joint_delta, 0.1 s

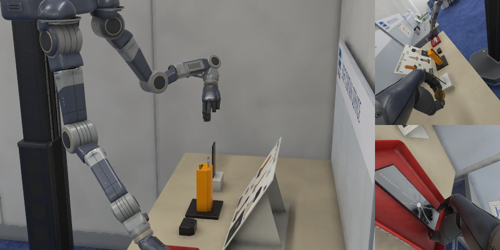R joints 33 14 11 43 30 -20 -76, 442 -468 23, 0 -34 -94, 100 0 0, 31, tips 15 14 124, 14 76 125, 6 46 63, -10 43 56, -22 42 51. L joints 42 41 7 52 26 -115 -122, 422 438 254, 0 0 -100, -14 99 0, 22, tips 15 -28 124, 23 -64 125, 7 -64 125, -10 -43 56, -22 -42 51. Torso joints 803. Base. Camera 773 -1722 871, -19 94 -29, 98 19 -1

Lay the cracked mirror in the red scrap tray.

R499501500497500503501485t500512499i502489499m500500500r500499501l500500500 L500500500500500500500485t502479493i498511496m500510496r500501500l501501500 B500500500
